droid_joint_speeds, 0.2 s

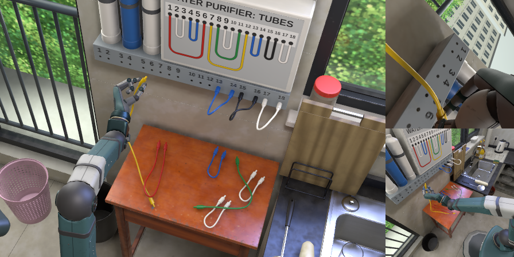R joints -15 10 113 -49 -82, 691 132 441, 92 -38 13, 33 90 27, 3, tips 15 33 124, 16 58 126, 7 45 63. Torso joints 513. Base. Camera -333 -455 1649, 59 22 -78, 40 -91 4

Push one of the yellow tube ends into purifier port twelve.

[0.00, -0.03, -0.02, 0.02, -0.01, 1.00, 0.000, 0.000, 0.000, 0.000, 0.000, 0.000, 0.000, 0.000, 0.000, 0.000, 0.000, 0.000, 0.00]
